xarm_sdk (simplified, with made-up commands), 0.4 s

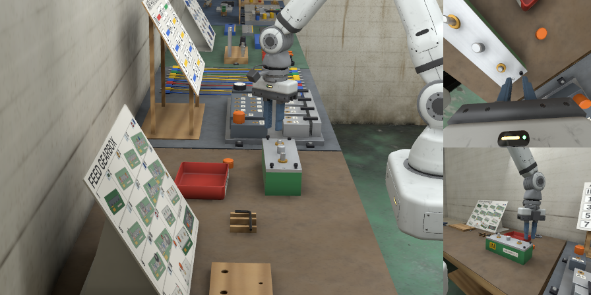R 455 -172 108, 0 0 -100, 85 -53 0, 22. Base. Camera 408 1660 672, 9 -94 -33, -99 -10 1
arm.set_servo_cartesian([454.9, -171.6, 108.0, 180.0, 0.0, 58.1])
arm.set_gripper_position(173)
base.move(0.0, 0.0, 0.0)

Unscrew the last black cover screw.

arm.set_servo_cartesian([446.6, -172.3, 106.4, 179.9, 0.0, 6.2])
base.move(-0.2, 0.0, 0.0)
